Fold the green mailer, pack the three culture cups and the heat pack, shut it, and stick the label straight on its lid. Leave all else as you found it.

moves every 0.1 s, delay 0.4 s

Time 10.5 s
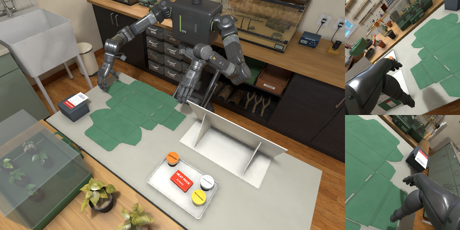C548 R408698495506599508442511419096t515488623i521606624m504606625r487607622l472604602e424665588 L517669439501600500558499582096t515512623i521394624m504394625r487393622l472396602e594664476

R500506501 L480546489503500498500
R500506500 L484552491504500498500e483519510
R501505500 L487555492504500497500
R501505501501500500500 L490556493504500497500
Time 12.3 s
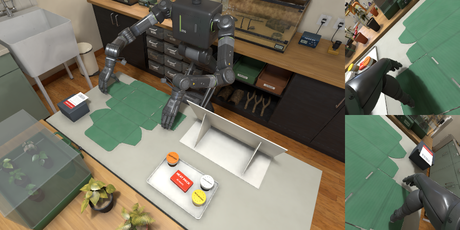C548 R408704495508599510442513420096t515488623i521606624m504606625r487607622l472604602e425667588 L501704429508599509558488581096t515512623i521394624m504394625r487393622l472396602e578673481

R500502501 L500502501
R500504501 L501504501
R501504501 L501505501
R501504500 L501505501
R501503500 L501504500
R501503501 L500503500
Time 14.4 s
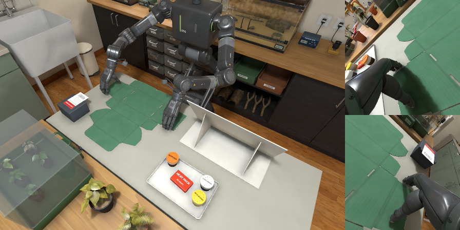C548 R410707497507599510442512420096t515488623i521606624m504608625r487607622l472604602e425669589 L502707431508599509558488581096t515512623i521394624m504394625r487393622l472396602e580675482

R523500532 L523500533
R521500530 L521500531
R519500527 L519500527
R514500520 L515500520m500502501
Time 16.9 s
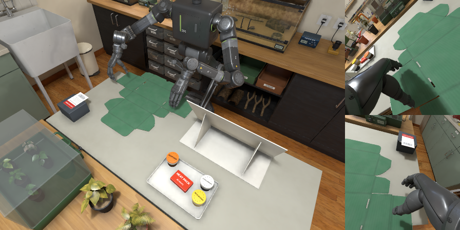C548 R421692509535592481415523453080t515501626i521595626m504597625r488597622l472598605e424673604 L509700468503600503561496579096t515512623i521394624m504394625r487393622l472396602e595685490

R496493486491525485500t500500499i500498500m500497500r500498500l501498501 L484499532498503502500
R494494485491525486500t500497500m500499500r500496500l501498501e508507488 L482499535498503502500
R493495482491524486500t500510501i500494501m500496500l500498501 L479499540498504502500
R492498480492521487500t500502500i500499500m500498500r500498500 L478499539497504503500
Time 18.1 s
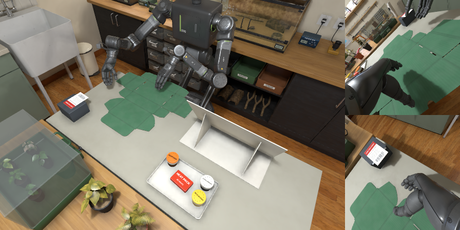C548 R412688488535558427423562512065t515507625i521588626m504586625r488586622l472588609e433680589 L489702502493600493570509571096t515512623i521394624m504394625r487393622l472396602e576693498

R499515489497508489500t500504500i500496500 L503507503494500507500
R499516492497507489500t500504500i500496500m500497500r500497500l500497500 L503508502492500508500
R500513494498506492500t500504500i500496500m500498500 L503507502492500508500
R501509497499504495500t500501500i500498500m500499500 L502505502493501507500
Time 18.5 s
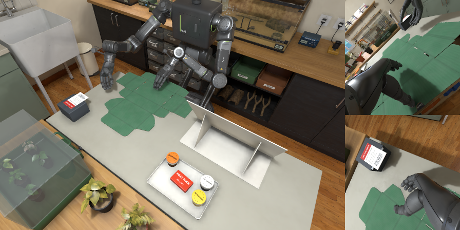C548 R409691481532550420434573518054t515512624i521583626m504580625r488580622l473582609e437680582 L487707506486598486570520569096t515512623i521394624m504394625r487393622l472396602e578696502

Rt500508499i500496499m500497499
Rt500501500i500497500m499500500 L501500501
Rt500504500i500497500m500499500
R500498501500500500500t500497500i500499500m500501500
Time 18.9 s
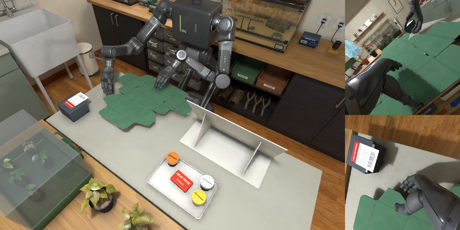C548 R409697478531544416445581521046t515517624i521579626m504576625r488577622l472579609e439682580 L487710506476594477567533566096t515512623i521394624m504394625r487393622l472396602e585698504

Lt501500500
Rm500501500
Ri500501500 L501500500
R501498500
hold
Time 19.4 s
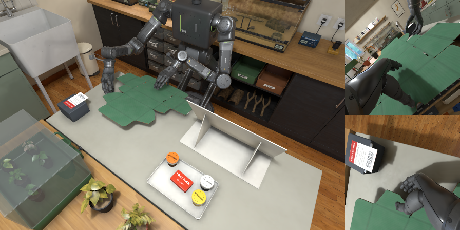C548 R409697478531543415445581521041t515520624i521576625m504576625r488577622l472579609e439682580 L487710506475594476567535565096t515512623i521394624m504394625r487393622l472396602e585698504

L501500500
hold
hold
R505500490498498492500t500501500r500499500 L500499501500499500500
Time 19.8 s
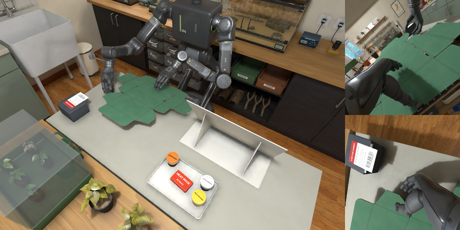C548 R408697478531543415445581521044t515517624i521576625m504576625r488577622l472579609e439682580 L487710506475594476567535565096t515512623i521394624m504394625r487393622l472396602e586698504

R509502480496497485500t500500501r500498500l500499500 L499499501
R514503475493495481500t500505500i500498500m500499500
R517503478491494482500t500501500m500498500l500499500 L499499501
R521501481487493483500t500505499i500498500l500499500
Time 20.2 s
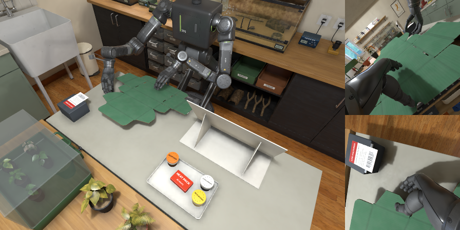C548 R409697477532543415446581521044t515517624i521576625m504576625r488577622l472579609e440682579 L487710506475594476567535565096t515512623i521394624m504394625r487393622l472396602e586698504

R523500482485491485500t500499500r500499500l500499500 Lt500499500
R519500486486491489500t500499500l500499500 L499500500502500499500
R513499491489493494500r500499500l500498500 L498502499504500496500
R505499497493496498500t500504500i500498500m500499500l500499500 L497501497508500492500t501499500
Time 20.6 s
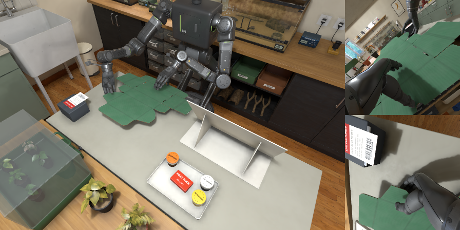C548 R414698468546525415466594509040t515520624i521575625m504575625r488576622l472578609e443680572 L487710506475594476567534566096t515513623i521394624m504394625r487393622l472396602e585699504

R502500499495497500500t500501500m500498500r500498500l500498500 L497500496511500488500t501498500
R500499501496497501500t500505500i500498500m500499500l500499500 L497497495513500487500t501497501e476491491
R501498501496497502500t500506499i500496500m500498500r500494500l500494500 L498499496513500486500t501497501
R502497503494496504500t500499500i500499500m500499500r500499500l500499500 L498501497512500488500t500496501
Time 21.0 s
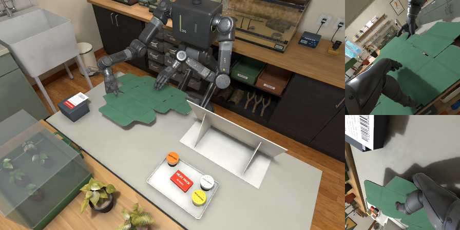C548 R421697463556505417478597491040t515520624i521574625m504574625r488575622l472577609e445680570 L486710506477595478568531567096t515513622i521394624m504394625r487393622l472396602e583698504

R504494505490494507500r500501500l500501500 L499504497510500490500t500501500m500498501
R509489511485492511500 L500506499507500493500
R514485516480490515500 Lt499503500
R517482521478489517500 L502508500m501496502
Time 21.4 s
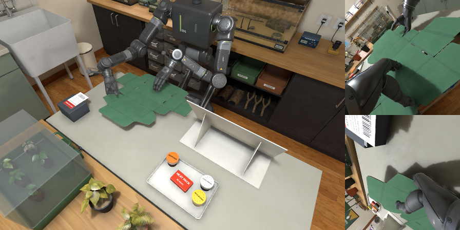C548 R421697464560500420478596483032t515525624i521572625m504573625r488572622l472573609e446681570 L485709505494600495571508570096t516510623i521394624m504395624r487393622l472396602e573695501

R518481523478489517500i500497500e506521526 Lm501495502
R518481525480489518500
R520483527481489519500i500496499 Lm501494501
R521486528482491520500i500496499m500497499
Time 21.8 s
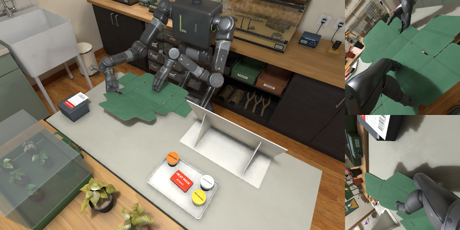C548 R426693468569494428466585461038t515521624i521574626m504573625r488573622l472575609e448688577 L485708505499600500571501570096t515512623i521394624m503396624r487393622l472396602e571694500

R522491529482493521500i500496499r500499500 Lm501493501
R521496528482496523500m500497500 Lm501493500
R519500525481498523500r499498500 Lm501492500
R518503524481498524500i500498500
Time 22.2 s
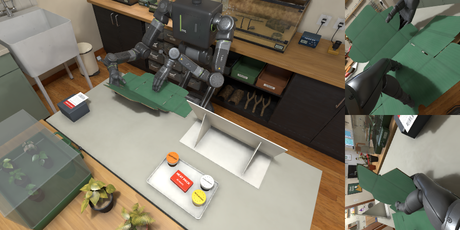C548 R433686479580496440455561435037t515521624i521573625m504574625r488574622l472575609e451695587 L485708505499600500571501570096t515512623i521394624m504396626r487393622l472396602e571694501

R518505523482498524500l501500500 Lm501492500
R517507522483498526500m500498499r500498499
R516508521485497526500i500499500 Lm501492499
R514510521487495526500 Lm501491499
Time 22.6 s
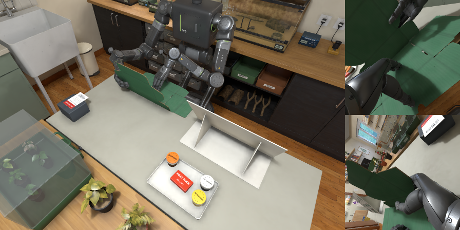C548 R441685489583507444444527421036t515521624i521571625m504573626r487574622l472575609e457703598 L485708505499600500571501570096t515512623i521394624m504395626r487393622l472396602e571694501

R512512520489495526500l499500500
R511513518492496523500i499500500 Lm500492499
R510513516495498520500
R510513514497499516500i500501500
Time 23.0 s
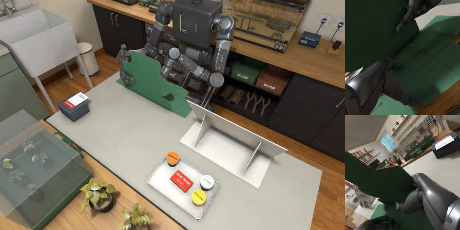C548 R448687498579524443444489418035t515521624i521571625m504572625r487573621l473575609e463707607 L485708505499600500571501570096t515512623i521394624m504395626r487393622l472396602e571694501

R508512511498499513500 Lm500495500
R505508506r501498500
R500502500500500501500i500501500r501497500 Lm500498501
R494495492503501493500
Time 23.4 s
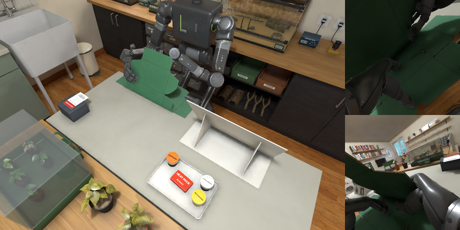C548 R452692505572541443455465418035t515521624i520571625m504572625r487573621l472575609e466708615 L485708505500600500571500570096t515512623i521394624m504390625r487393622l472396602e571694501

R490491486505503486500m499500500 Lm500499501
R487489482509504483500 Lm500500501
R486491481513505482500t500499500i500501500m500502500r499499500l500501500
R486493481518506481500r499500500e484493479 Lm500501501
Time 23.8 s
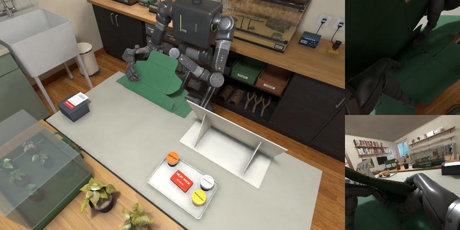C548 R454695508568546443459460418036t515521624i521572625m504572625r488574622l472575609e467708617 L485708505500600500571500570096t515512623i521394624m504390625r487393622l472396602e571694501

R486495481522508481500t500498500i500502500m501502500r499501500l500502500
R486496480523508482500m500502500r500501500 Lm500501501
R484497480522507484500t500498500i500502500m500503500r500503500l500502500 Lm500502501
R480503481519505491500
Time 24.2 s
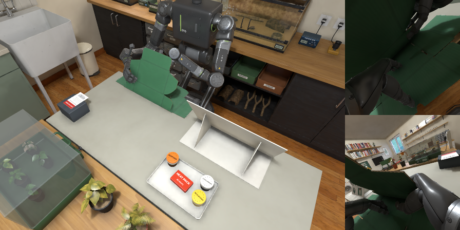C548 R449691501575537445448481417037t515521624i521573625m504572625r488572622l472575609e461706609 L485708505500600500571500570096t515512623i521394624m504391625r487393622l472396602e571694501

R477508485517504498500t500498500i500502500m500502500r500503499l500502500 Lm500502501
R476512494514502502500r500502500 Lm500503502
R477514504513502503500t500498500i500502500m500501500l500502500
R475516515511502503500i500501500 Lm500503502
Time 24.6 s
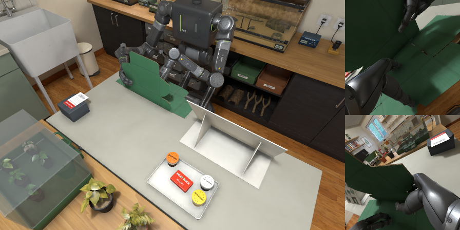C548 R443689494578534448440519422041t515519624i521575625m504575625r487575622l472577609e454701600 L485708505499600500571501570096t515512623i521394624m504391625r487393622l472396602e571694500

R475516521510502503500
R482511517 Lm500504502
R492505508503501501500
hold
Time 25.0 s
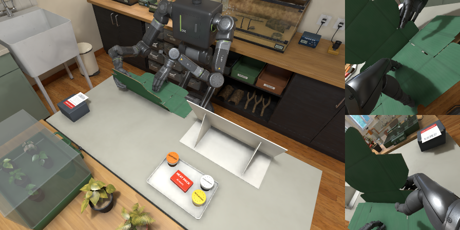C548 R434695493576545453437532429045t515517624i521577625m504577625r487578622l472579609e447696598 L485708505499600500571501570096t515512623i521394624m504392625r487393622l472396602e571694500

hold
Lm500505502
R501499499
hold
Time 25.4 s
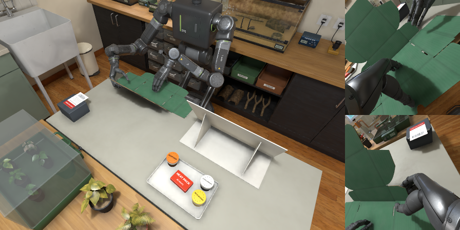C548 R428699499574550455435536433046t515517624i521577625m504577625r487578622l472580609e444695601 L485708505499600500571501570096t515512623i521394624m504392625r487393622l472396602e571694500

R501500498
Lm500505502
R501501498 Lm500506502
hold
R501500499
hold
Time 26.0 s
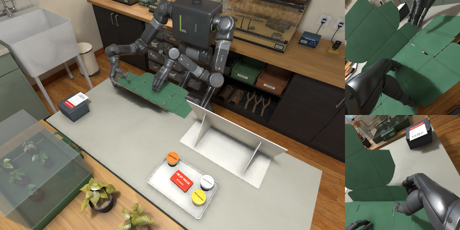C548 R428699498574550455435536433046t515517624i521578625m504577625r487578622l472580609e445695600 L485708505499600500571501570096t515512623i521394624m504392625r487393622l472396602e571694500

Lm500506502
R503497503501502497500 Lm500507502
R509493510504505492500
R515490515505508489500
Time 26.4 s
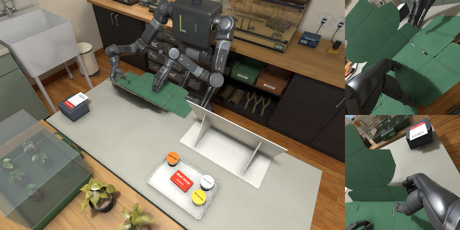C548 R428699498574550455435536433046t515517624i521578625m504577625r487578622l472580609e445695600 L485708504499600500571501570096t515512623i521394624m504393625r487393622l472396602e571694500

R518489516503508489500 L503508501
R519491514500507491500i500498500
R522492511498506492500
R524493506497505493500i500498500 Lm500507502
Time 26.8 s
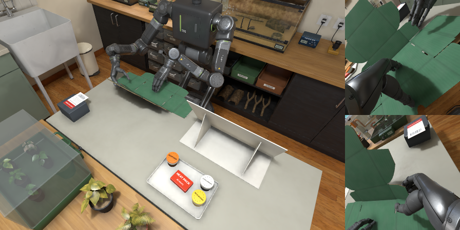C548 R430697500575547453435542437046t515517624i521579625m504577625r487578622l472580609e445696601 L485708504499600500571501570096t515512623i521394624m504393625r487393622l472396602e571694500

R525495499497505495500
R525496492497506496500i500497500
R525496486497506498500 Lm500508502
R524497481497505499500
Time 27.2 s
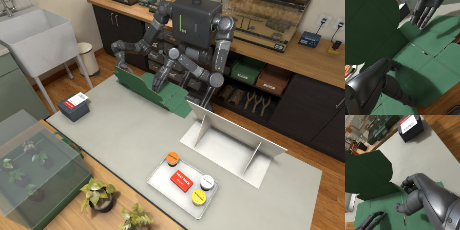C548 R437694505575538446434550443047t515517624i521579625m504578625r487578622l472580609e450700607 L485708504499600500571501570096t515512623i521394624m504393625r487393622l472396602e571694500

R523497475498504501500
R522499471500503502500
R519501469504501505500
R515506471506500508500e495493478 Lm500509502
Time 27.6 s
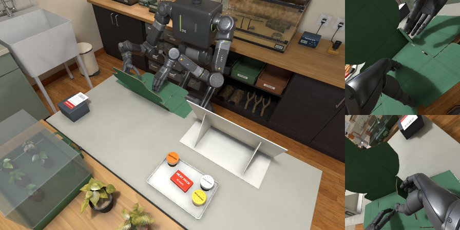C548 R447692501572531438432550447046t515517624i521577626m504577625r487578622l472580609e458705607 L485708504499600500571501570096t515512623i521394624m504393625r487393622l472396602e571694500

R511510476505500509500e490492486
R507512483502500508500i500501500 Lm500509502
R503510489501500506500i500502500
R501505494500500504500
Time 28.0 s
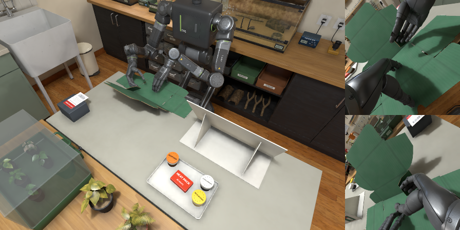C548 R454692491569536437429548449045t515517624i521575625m504577625r487578622l472580609e461705600 L485708504499600500571501570096t515512623i521394624m504393625r487393622l472396602e571694500

R497498500499501504500
R492490508497503507500 L504506500503501497500t500498501i500501501m500504501r500502500l500501501
R487481515494506512500 L506502498502504498500t500492502i500504501
R487476521493508517500t500502500i500498500r500499500l500499500 L508499496501507498500t500484504i500508503m500507501r500503500l500502501
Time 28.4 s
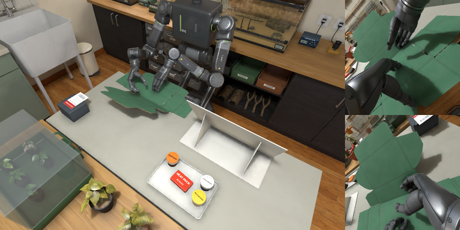C548 R456697485565545438424542451045t515516624i521577625m504577625r487577622l472580609e459703595 L485708504499600500571501570096t515512623i521394624m504393625r487393622l472396602e571694500

R494475524493509523500t501507500i500496500m500499500 L508497494501509499500t500499500i500501500m499505500
R503477528495510527500t501512498i500494499m500497499l500498500 L507496493501510500500i500499500m499504500r500502500l500501501
R511480531496510529500t501515498i500492499m500495500r500499500 L506497493501511500500i500498500
R515483532497510530500t500497500i500501500m500498500r500498500l500498500 L504498492500513500500t500501500i500502500r500502500l500501501
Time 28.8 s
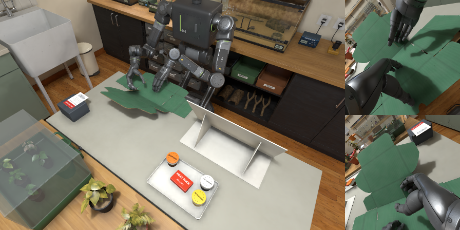C548 R452691489553549431415527454045t515517624i521577625m504577625r487577622l472580609e459704600 L486708504500600500575500566094t515505625i521398625m505394625r488395622l472397603e573694499

R517489532498510530500m500500501 L502499490500515500500t500494502i500505501m500502500
R518493530499511529500t499491502i500503501m500500501r500498500l500498500e523509523 L501499487500520500500t500497500i500502500m500503500r500503500l500502501
R518498527500512527500e525508521 L501500484500525500500t500493502i500503501
R518502523501512524500t500501500i500499500r500498500l501498500 L500499480500529500500t500503499i500500499l500499500
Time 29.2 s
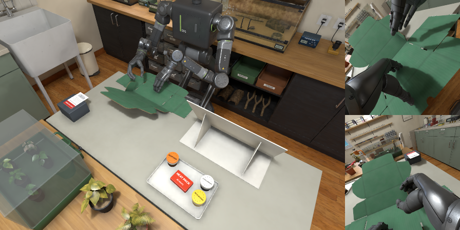C548 R453684500522560423407491466028t516529623i521570625m504573625r487576622l472578609e463707608 L488707501500600501584499555095t515508624i521399626m504398625r488398622l472399604e578691496

R516506520502511521500i500499500m500499500 L499499479500531500500t500501500i500500499m500501500r500502500l500502501
R515509519503510519500t500504499i500498499m500499499r500498500l500498500 L498499478500532501500t500490501i500505501m500504500r500503500l500503502
R516510519503509519500t500507499i500496499m500498499 L497499479500532501500t500499499i500502500r500503500
R520513523502508519500t500499500i500499500m500499500r500498500l500498500e515500526 L496499479500531500500t500500499i500504500m500505500r500504500l500502501
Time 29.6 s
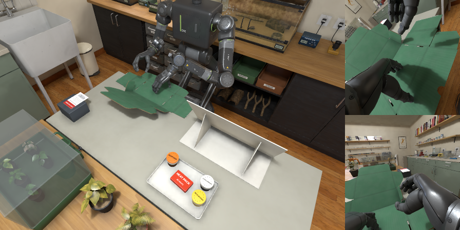C548 R458682510491562422411460478038t515520625i521573626m504573626r487574622l472576609e470709615 L488707496501600500595499531086t515502626i521402626m504400625r488400622l472400605e583688492

R526517528502506521500t500505499i500497500m500498500e512497533 L496499479500531500500t500503498i500501499
R531522532502505522500t500498501i500500501r500498500l500498500e509495536 L495499481500528500500t500498499i500503499m500504500r500504500l500502501
R534525531501504523500t500502500i500499500m500499500e508494532 L495499485500522500500t500493501i500503500l500502501
R532527528501504522500t501510498i500495499m500497499e505494524 L496500489500515500500t500498500i500501500
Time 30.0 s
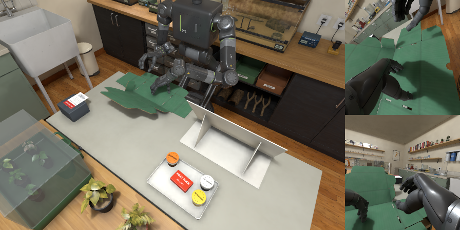C548 R464686519463558428424436488031t515525624i521570625m504572625r487572622l472574609e481711625 L487707486501600500599499483080t515500625i521406626m504405625r488404622l472403606e585679484

R528530523501503521500t500499500i500499500m500499500e496496512 L497500492t500494500i500503500m500501500r500502500l500502501
R523530518502503519500e489498502 L498501495500503500500t500490500i500506500m500503500r500502500l501502501
R517529511502502518500 L497501497t500501500i500501500m500501500
R514527503501502519500 L497501498t500503500i500499500m500502500r500501500l500502501
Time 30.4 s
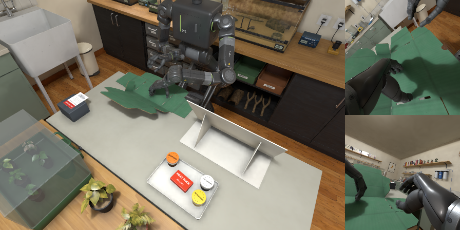C548 R476695531443545432445417491027t515527624i521569625m504570625r487570622l472572609e484709637 L486707480501600500589499454073t515497625i521409625m504408625r488407621l472406607e579674481

R513524494501501520500 L498502499i500498500r500501500
R510519487501501519500 L500503499
R506511483502501516500 L500505499
R500504482501501513500 L500507500
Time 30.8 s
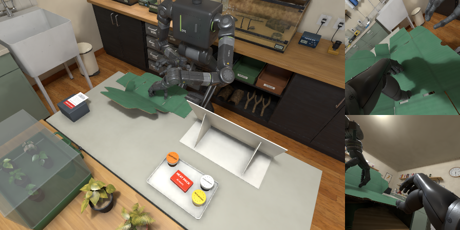C548 R484706536431530434468406490029t515524624i521569625m504569625r487570622l472572609e482709637 L485708478501600500588499452068t515494625i521411625m504410625r488409621l473408608e577674481

R495501481502500510500 L500511500
R492501484502500506500 L501513500
R494500490 L501514500m499499501
hold
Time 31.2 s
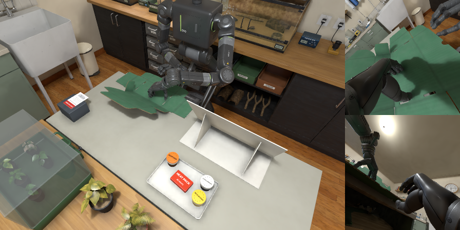C548 R487710531425514436490401489030t515524624i521569625m504569625r487570622l472572609e483711629 L484708478500600500588500452070t515496625i521411625m504411625r488410621l472409609e577674482

Lt500498500i500498500m499498501
R499500499500500500500
Lt500497500m499497501
R499499499
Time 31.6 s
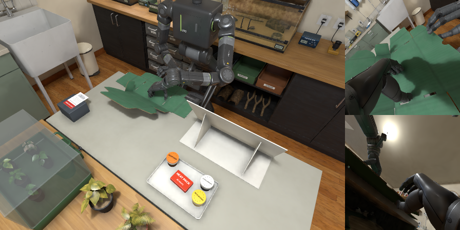C548 R485710527424511436496401487030t515524624i521569625m504569625r487570622l472572609e482711626 L484708478499600500588500452070t515497624i521412625m504412625r488410621l472409609e577674482

R499490498502500498500 Li500497500
R499481496504500495500 Lt500496500m499496501
R497474494506500493500
R495472492507500491500 Lm499496502
R491471489509500489500t501504500 Li500497500
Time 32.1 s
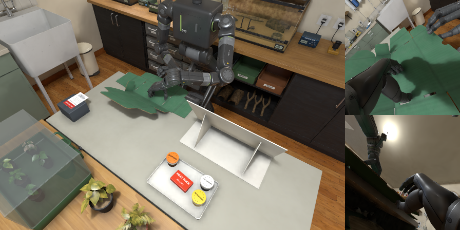C548 R485710527424511436496401487030t515524624i521569625m504569625r487570622l472572609e482711626 L484708478499600500588501452070t515497624i521412625m504412625r488410621l472409609e577674482

R488471485511500487500 Lt500496501
R485473480512500486500t502510499 Lt500496501m499496502
R483477477512500486500t503512499 Li500501500
R481484475511500486500t504513499 Li500502500
